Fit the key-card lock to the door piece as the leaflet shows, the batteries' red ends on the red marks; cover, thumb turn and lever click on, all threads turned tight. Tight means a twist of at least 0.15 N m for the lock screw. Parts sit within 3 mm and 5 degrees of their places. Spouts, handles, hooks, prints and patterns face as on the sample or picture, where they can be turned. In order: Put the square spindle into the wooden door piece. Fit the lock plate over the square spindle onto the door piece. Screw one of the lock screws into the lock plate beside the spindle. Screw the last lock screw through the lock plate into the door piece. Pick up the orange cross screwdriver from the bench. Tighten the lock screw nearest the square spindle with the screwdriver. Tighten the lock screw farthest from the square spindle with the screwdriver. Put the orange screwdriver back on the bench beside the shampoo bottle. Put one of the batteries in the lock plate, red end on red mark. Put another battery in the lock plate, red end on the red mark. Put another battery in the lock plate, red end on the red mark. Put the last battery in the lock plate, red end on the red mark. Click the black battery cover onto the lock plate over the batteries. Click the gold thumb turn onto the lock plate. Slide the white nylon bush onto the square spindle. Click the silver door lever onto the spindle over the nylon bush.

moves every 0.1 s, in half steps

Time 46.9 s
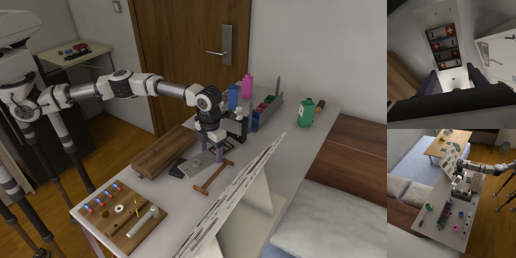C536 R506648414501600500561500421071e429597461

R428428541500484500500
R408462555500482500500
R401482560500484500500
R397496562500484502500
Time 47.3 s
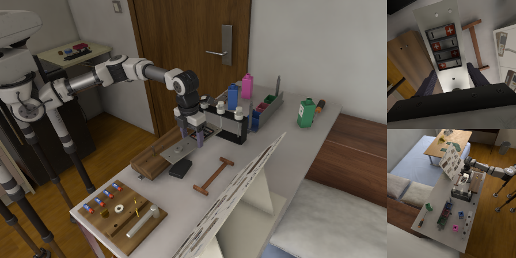C536 R488641425502600501569499428071e423591484

R397498560500484502500
R395500560500484502500e438500598
R400502558500486502500
R421510546498488502500
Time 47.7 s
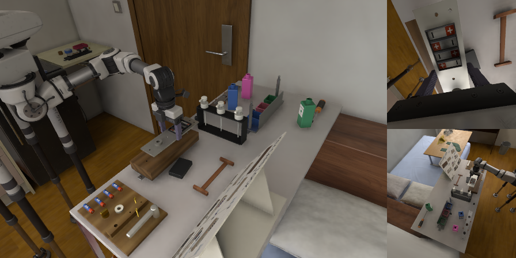C536 R468642437501600501577500436071e411590504

R449518529500492502500
R475518514500496502500
hold
hold
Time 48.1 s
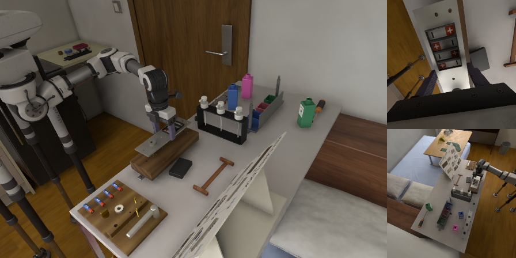C536 R463645440500600500578500438071e406591509

hold
hold
R500502500
R500508500
R500516500
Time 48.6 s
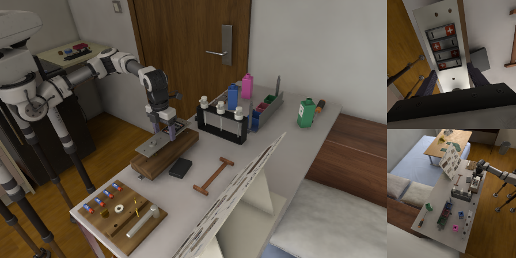C536 R463645440500600500578500438071e406592509

R500522500
R500526500
R500528500
R498528500
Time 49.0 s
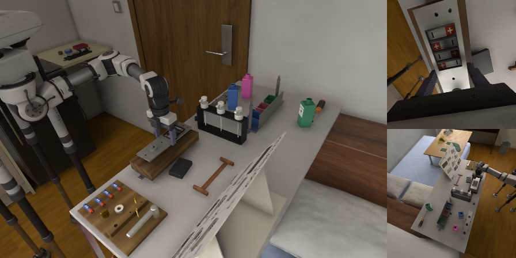C536 R463651440500600500578500438071e406594510

R498528500
R500528500
R500526500
hold
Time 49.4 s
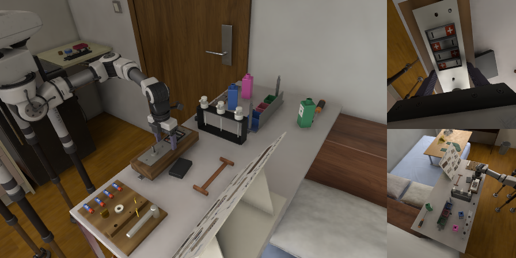C536 R463657440500600500578500438072e407597510

R500506500
hold
hold
R500502500
R500502500500500500512
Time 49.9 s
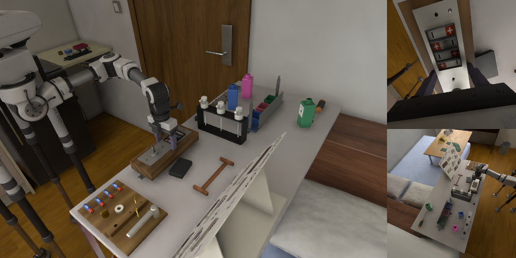C536 R463657440500600500578500438071e407597510

hold
hold
hold
R500496500
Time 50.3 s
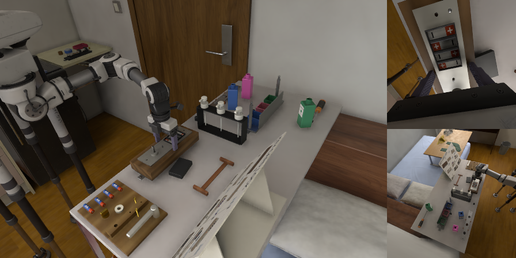C536 R463657440500600500578500438083e406597510

R500476498
R497450490
R489426467
R482420442500500500460
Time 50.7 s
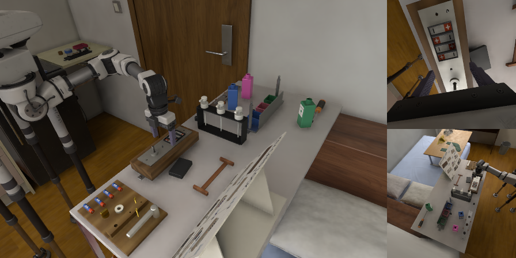C536 R462648437500600500578500438083e407592509

R473440413500500500460
R466468396500500500460e540482444
R461490386500500500460e545492436
R463498384500500500460e545494428
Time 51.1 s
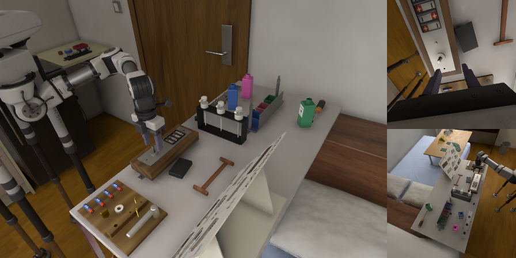C536 R454640415500600501578500438044e414587498

R463500384500500500473e544492422
R463500384
R461502384
R463510386498500500500
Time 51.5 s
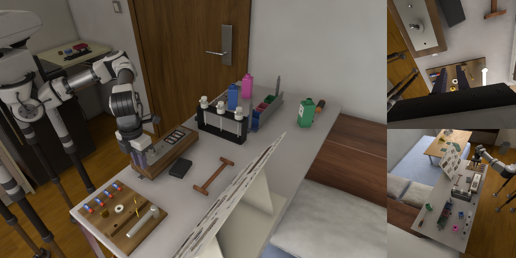C536 R447640392500600501578501438022e422586481

R466534398
R472560417
R483572448
R492566477
